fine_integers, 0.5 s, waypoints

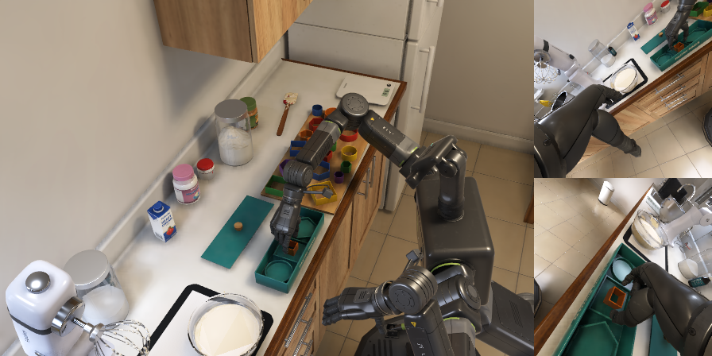R 484 -32 50, 0 0 -100, 34 94 0, 36, tips 16 11 124, 15 82 125, 6 43 74, -10 41 65, -22 40 59. L 303 374 283, 0 0 -100, -94 34 0, 96, tips 15 12 123, 21 -106 124, 4 -106 125, -13 -107 122, -28 -104 102. Base. Camera 372 1023 1331, 11 -72 -69, -99 -10 -6
48355,-3158,4993,5476,30902,48,3644,1563,1113,12402,1525,8168,12543,618,4347,7374,-979,4065,6497,-2151,3953,5885,30299,37394,28331,-18036,25722,10,9600,1505,1199,12309,2108,-10567,12423,398,-10620,12530,-1253,-10689,12154,-2813,-10438,10221,0,0,0

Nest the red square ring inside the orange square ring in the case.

46910,-9504,10536,9275,29995,29,3648,1564,1123,12403,1528,8188,12544,620,4370,7343,-981,4070,6510,-2151,3951,5960,30277,37420,28332,-18036,25721,1,9600,1506,1198,12309,2108,-10565,12424,398,-10619,12530,-1253,-10689,12154,-2813,-10438,10221,5,3,2
